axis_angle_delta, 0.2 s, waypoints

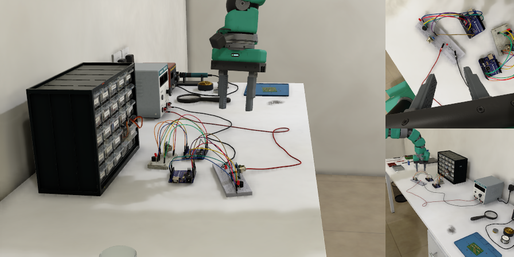R 695 258 146, 5 19 -98, 97 -26 0, 50. Camera 591 1379 437, 17 -94 -29, -99 -17 -3

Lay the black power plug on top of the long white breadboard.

position: -0.2 0.0 0.4; rotation: -0.75 0.23 0.62 0.9
